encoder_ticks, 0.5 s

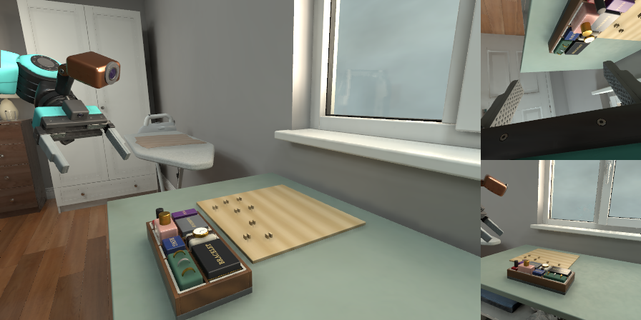R joints -29 -16 119 -50 71 90, 545 78 197, 50 -56 -66, 74 67 -1, 105. Camera 685 -452 297, 24 94 -23, 97 -26 -3
1723,1864,3401,1478,2861,3076,105

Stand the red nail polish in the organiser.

1718,1855,3407,1479,2868,3075,110
